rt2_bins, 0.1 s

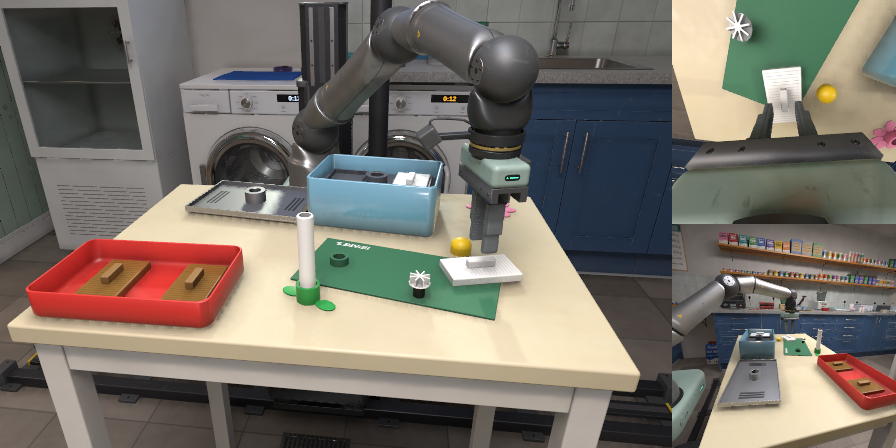R 600 336 62, 0 0 -100, -96 -27 0, 31. Camera 1230 224 360, -90 -13 -41, -14 99 -1

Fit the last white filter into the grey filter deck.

0 128 128 124 128 128 128 184
